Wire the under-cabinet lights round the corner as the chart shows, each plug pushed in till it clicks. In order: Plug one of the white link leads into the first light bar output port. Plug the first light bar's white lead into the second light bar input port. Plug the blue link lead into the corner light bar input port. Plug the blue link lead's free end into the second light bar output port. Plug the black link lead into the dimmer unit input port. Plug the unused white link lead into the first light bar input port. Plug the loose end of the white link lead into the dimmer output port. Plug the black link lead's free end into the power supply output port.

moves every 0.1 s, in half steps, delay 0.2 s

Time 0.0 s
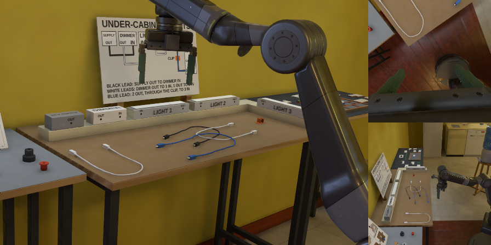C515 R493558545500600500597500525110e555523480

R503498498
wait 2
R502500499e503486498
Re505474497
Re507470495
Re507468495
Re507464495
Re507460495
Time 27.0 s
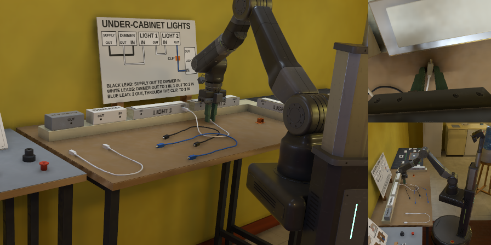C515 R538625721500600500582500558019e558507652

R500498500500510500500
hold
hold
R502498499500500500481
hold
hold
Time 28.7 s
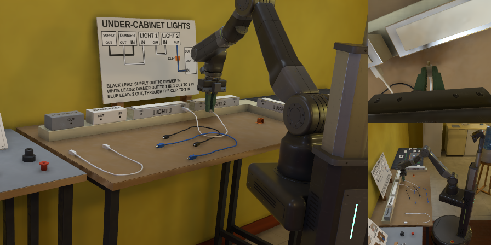C515 R536614723500600500586500552011e559504649

R493504505500482500500
hold
hold
hold
hold
R497496507
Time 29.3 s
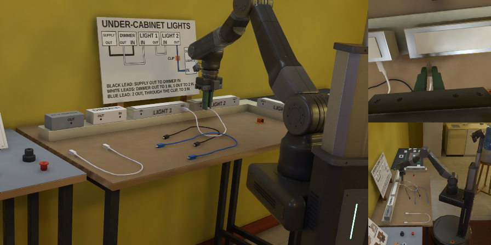C515 R534613725500600500574500567011e558505650

R493496515
R490498514
R491500511
R491498509
R491498511
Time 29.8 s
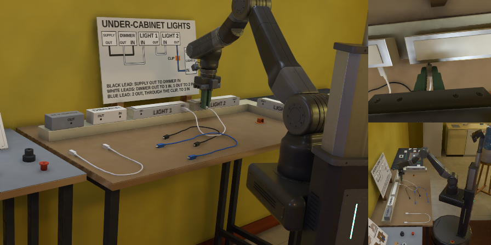C515 R532613728500600500574500567011e557507651

R489498512
R488498514
hold
R493498507
hold
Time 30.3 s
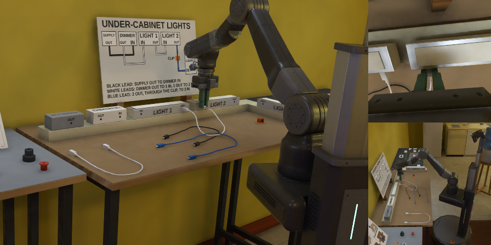C515 R530613729501600498574500567011e556510653

hold
R498498501
R503498498
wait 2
R500498497501500502518
hold
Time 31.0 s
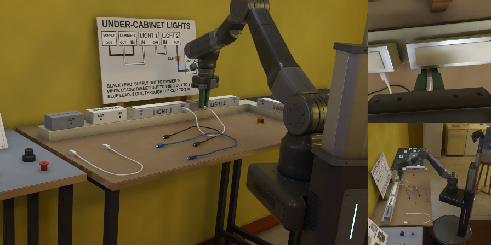C515 R530613729500600500574500567011e556509653

hold
hold
hold
R503498498
R503496498
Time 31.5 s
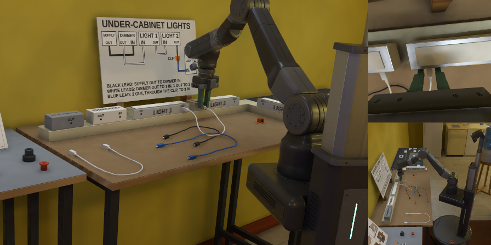C515 R530613729500600500574500567029e556508653

R503484498
R503472493500498500500
R497460475500492500500
R490458454500484500500
R476472424500470500500
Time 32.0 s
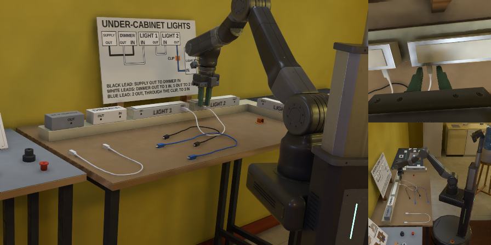C515 R531610729500600500574500567029e557507651

R463492399500458500500
R454500386500454500500
R454500381500452500500
R455500380500452500500
R455500380499452498500
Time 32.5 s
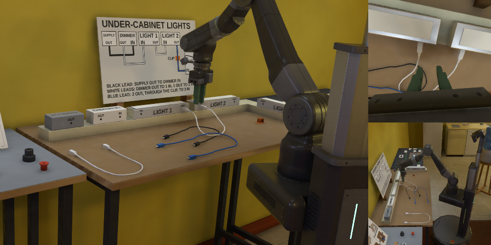C515 R523605707500600500550500586029e556495636

R454500381497452500500
R454502381498452501500
R456502382498452501500
R455500380500452500500
R454500381500452500500
